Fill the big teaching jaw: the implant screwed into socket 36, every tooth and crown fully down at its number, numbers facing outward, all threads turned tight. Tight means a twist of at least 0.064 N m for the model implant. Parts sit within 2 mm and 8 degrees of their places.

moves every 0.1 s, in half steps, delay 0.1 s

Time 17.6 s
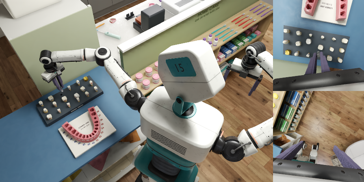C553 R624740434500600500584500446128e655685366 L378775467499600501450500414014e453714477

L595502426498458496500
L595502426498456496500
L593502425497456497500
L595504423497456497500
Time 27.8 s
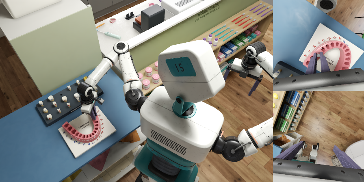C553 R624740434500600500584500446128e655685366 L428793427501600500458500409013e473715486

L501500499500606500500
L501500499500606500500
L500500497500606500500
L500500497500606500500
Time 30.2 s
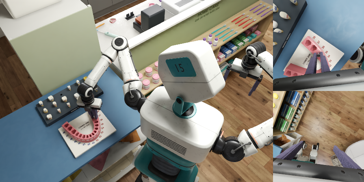C553 R624740434500600500584500446128e655685366 L428794427500600500598500480014e473704483

hold
L499500501500500500511
hold
hold
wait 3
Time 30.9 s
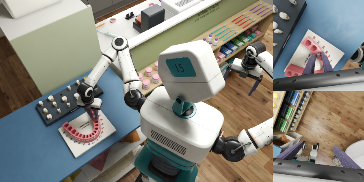C553 R624740434500600500584500446128e655685366 L428794427500600500598500480025e473704483

L501500499500476500500
L501500499500434500500
L500502500500404500500
L500502500500396500500
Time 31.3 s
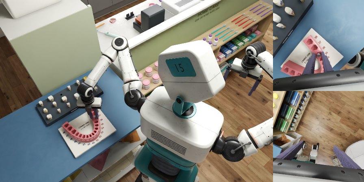C553 R624740434500600500584500446128e655685366 L428793427500600500600500503025e473704483

L500500500500394500500
L500500500501394501500
L500500500501394501500
L500500500500394500500
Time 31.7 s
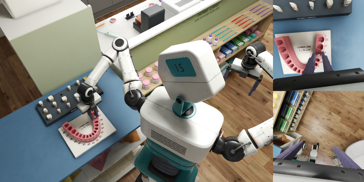C553 R624740434500600500584500446128e655685366 L428794427500600501560500580025e473707484

L500500500500394500500e503518505
L500500500500394500500
L500500500500394500500
L500500500500394500500
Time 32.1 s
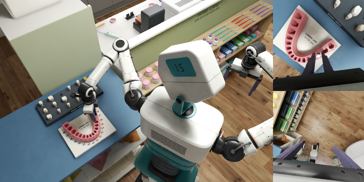C553 R624740434500600500584500446128e655685366 L428794427499600500495500600025e474709485

L500500500500394500500
L500500500500394500500
L500500500500394500500
L500500500500394500500
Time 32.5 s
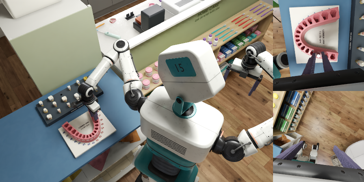C553 R624740434500600500584500446128e655685366 L428794427499600500418500558025e474711485

L500500500500394500500
L500500500500394500500
L500500500500394500500
L500500500500394500500e497512500
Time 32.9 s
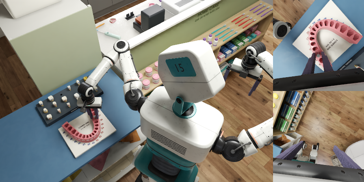C553 R624740434500600500584500446128e655685366 L428794427500600499402500482025e474713486

L500500500501394499500
L500500500500394500500
L500500500500394500500
L501500501500394500500
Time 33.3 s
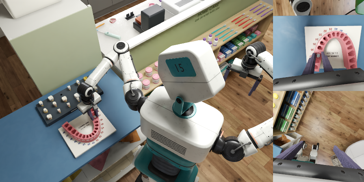C553 R624740434500600500584500446128e655685366 L428794427500600499444500417025e474715486

L500500500500394500500
L500500500500394500500
L500500500500418500500
L500500500500460500500
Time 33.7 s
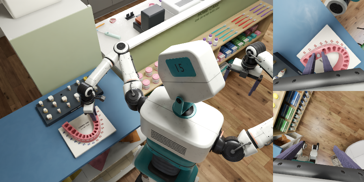C553 R624740434500600500584500446128e655685366 L428794427501600500519499402025e474716486

hold
hold
L500500500501500501475
hold
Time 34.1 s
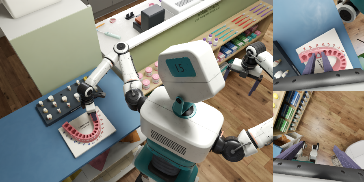C553 R624740434500600500584500446128e655685366 L428794427501600500529499404025e474716486

hold
hold
hold
hold
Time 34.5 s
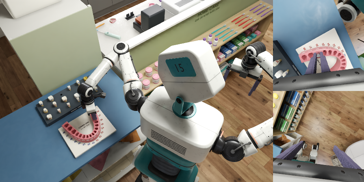C553 R624740434500600500584500446128e655685366 L428794427500600500529500404014e473716486

L500500500500524500500
L500500500500566500500e501502501
L500500500499596499500
L500500500499606499500
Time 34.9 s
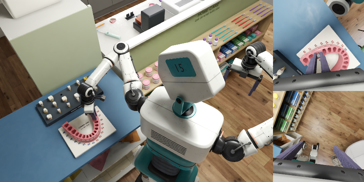C553 R624740434500600500584500446128e655685366 L428794427501600500487500401013e474716486

L500500500500606500500
L500500500500606500500
L500500500500606500500
L500500500500606500500
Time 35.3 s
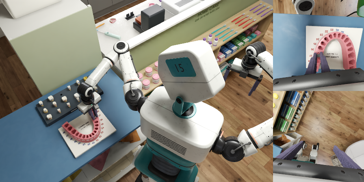C553 R624740434500600500584500446128e655685366 L428794427501600500426500433013e474715486

L499500499500606500500e501498501
L499500499500606500500
L499500499500606500500
L499500499500606500500
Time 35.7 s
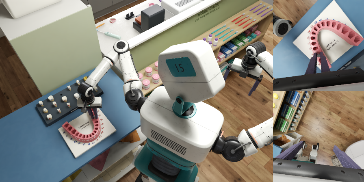C553 R624740434500600500584500446128e655685366 L428794427500600499401500516013e474713486

L499500499500606500500
L499500499500606500500
L499500499500606500500
L499500499500606500500
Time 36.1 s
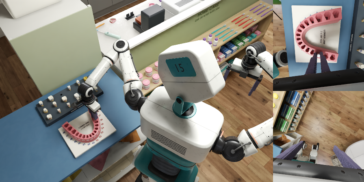C553 R624740434500600500584500446128e655685366 L428794427500600500443500582013e474710485

L499500499500606500500e500496500
L499500499499606501500
L499502499501606501500
L499502499500606500500
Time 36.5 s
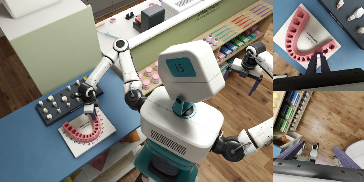C553 R624740434500600500584500446128e655685366 L428794427500600500509500600014e474709485

L499502499500608500500
L500502500500608500500
L500502500500606500500
L500502500500606500500e499496499
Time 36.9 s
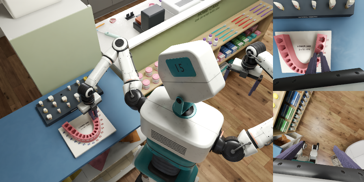C553 R624740434500600500584500446128e655685366 L428794427500600501578500562014e473707484

L500502500500606500500
L500502500500606500500
L500502500500582500500
L500502500500540500500
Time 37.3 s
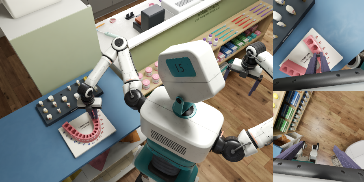C553 R624740434500600500584500446128e655685366 L428794427500600500599500485014e473705483

hold
hold
L500500500500500500511
hold
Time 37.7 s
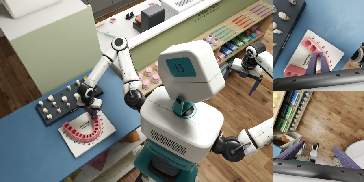C553 R624740434500600500584500446128e655685366 L428794427500600500598500480014e473704483

hold
hold
L500500500500492500500
L500500500500454500500
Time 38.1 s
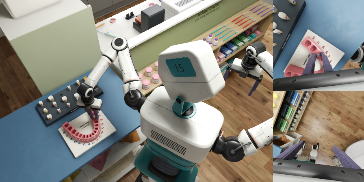C553 R624740434500600500584500446128e655685366 L428794427500600500598500482025e473704483

L500502500500416500500
L500502500500398500500
L500500500500394500500
L499498501500394500500
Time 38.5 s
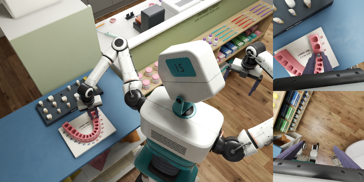C553 R624740434500600500584500446128e655685366 L428794427500600500587500550025e473706484

L499500501500394500500
L500500500499394501500
L500500500499394501500
L500500500501394501500
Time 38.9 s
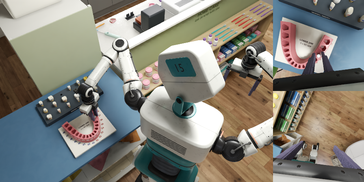C553 R624740434500600500584500446128e655685366 L428794427499600500525500597025e474708484

L499500499501394501500e499516504
L501500499500394500500
L500500500500394500500
L500500500500394500500
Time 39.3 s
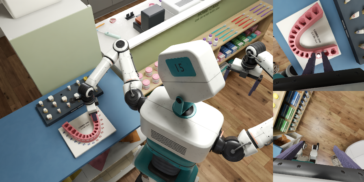C553 R624740434500600500584500446128e655685366 L428794427499600500448500585025e474711485

L500500500500394500500
L500500500500394500500
L500500500500394500500
L500500500500394500500
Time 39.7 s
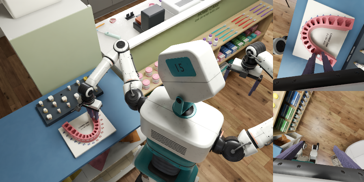C553 R624740434500600500584500446128e655685366 L428794427499600499405500531025e474712485

L500500500500394500500
L500500500500394500500
L500500500500394500500
L500500500500394500500e497512500
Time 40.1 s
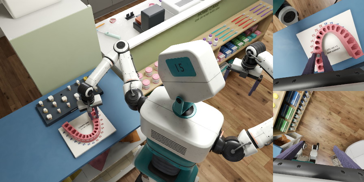C553 R624740434500600500584500446128e655685366 L428794427500600499416500445025e474714486

L500500500500394500500
L500500500501394501500
L500500500501394501500
L500500500500394500500
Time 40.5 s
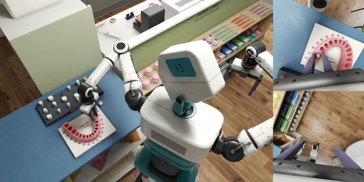C553 R624740434500600500584500446128e655685366 L428794427500600500471500404025e474715486

L500500500501400499500
L501500501501438499500
L500500500500478500500
hold
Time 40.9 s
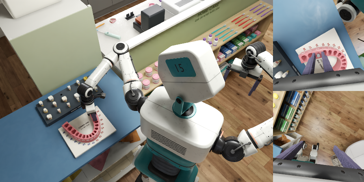C553 R624740434500600500584500446128e655685366 L428794427501600500528500404025e473716486

L500500500500500500475
hold
hold
hold
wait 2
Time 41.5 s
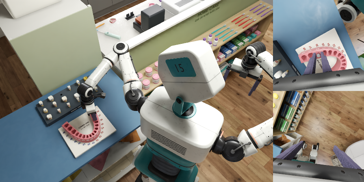C553 R624740434500600500584500446128e655685366 L428794427501600500529500404015e473716486

L500500500500508500500
L500500500500544500500
L500500500500584500500
L500500500500602500500e501502501
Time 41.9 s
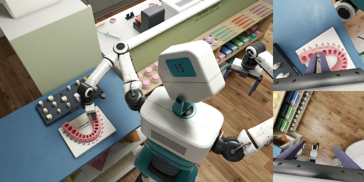C553 R624740434500600500584500446128e655685366 L428794427501600500515500401013e473716486

L500500500500606500500
L500502500500606500500
L500502500500606500500
L499502499500606500500
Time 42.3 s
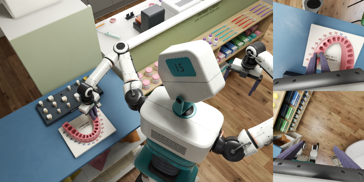C553 R624740434500600500584500446128e655685366 L428794427501600500441500419013e473715486

L499502499500606500500
L499502499500606500500
L499502499500606500500
L499502499500606500500
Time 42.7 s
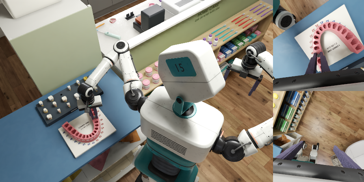C553 R624740434500600500584500446128e655685366 L428794427500600499400500496013e474713486

L499502499500606500500
L499502499500606500500
L499502499500606500500
L499502499500608500500e500498500
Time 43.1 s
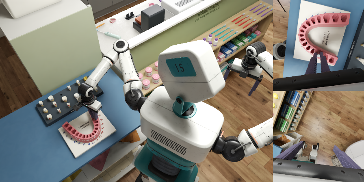C553 R624740434500600500584500446128e655685366 L428794427500600500421500561013e474711485

L499502499500608500500
L499502499499606501500
L499502499499606501500
L499502499500606500500
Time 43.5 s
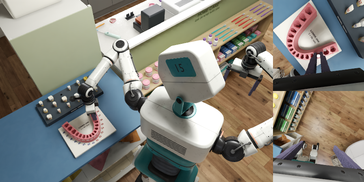C553 R624740434500600500584500446128e655685366 L428795427499600500499500600014e474709485

L499502499500606500500
L499502499500606500500
L499502501500606500500e497494497
L500502500500606500500
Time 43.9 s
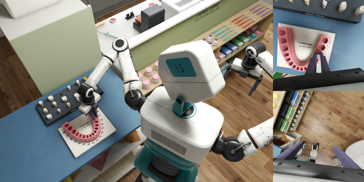C553 R624740434500600500584500446128e655685366 L428795427500600500564500577014e473708484

L500502500500606500500
L500502500500606500500
L500502500500600500511
L500502500500562500500
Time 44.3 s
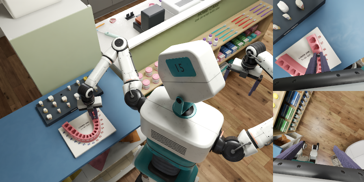C553 R624740434500600500584500446128e655685366 L428795427500600501600500498014e472705483

L500502500500522500500
hold
hold
hold
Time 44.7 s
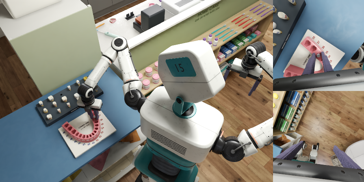C553 R624740434500600500584500446128e655685366 L428795427500600501598500480025e472705483

L500500500500492500500
L500500500500454500500
L499500501500416500500e502514504
L500500500500398500500
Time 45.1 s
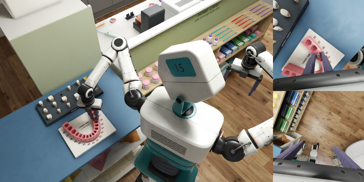C553 R624740434500600500584500446128e655685366 L428795427500600501600500503025e473706484

L500500500500394500500
L500500500500394500500
L500500500500394500500
L500500500500394500500
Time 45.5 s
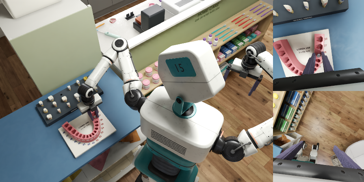C553 R624740434500600500584500446128e655685366 L428795427500600500575500566025e473708484

L500500500500394500500
L500500500500394500500
L500500500500394500500
L500500500500394500500
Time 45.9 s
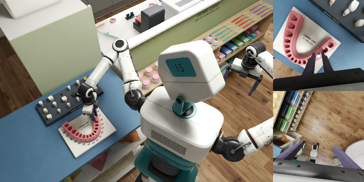C553 R624740434500600500584500446128e655685366 L428795427500600500505500600025e473709485

L500500500500394500500
L500500500500394500500e503516505
L500500500500394500500
L500500500500394500500
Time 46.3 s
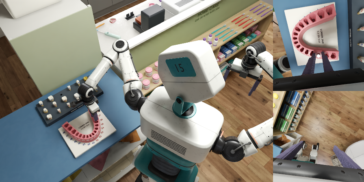C553 R624740434500600500584500446128e655685366 L428795427500600500425500566025e474712485

L500500500500394500500
L500500500500394500500
L500500500500394500500
L500500500500394500500
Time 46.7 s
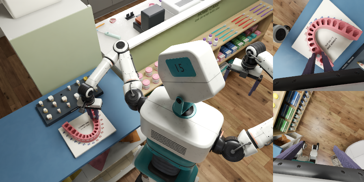C553 R624740434500600500584500446128e655685366 L428795427500600500400500492025e474713486

L500500500500394500500
L500500500500394500500
L500500500501400499500
L500500500501438499500
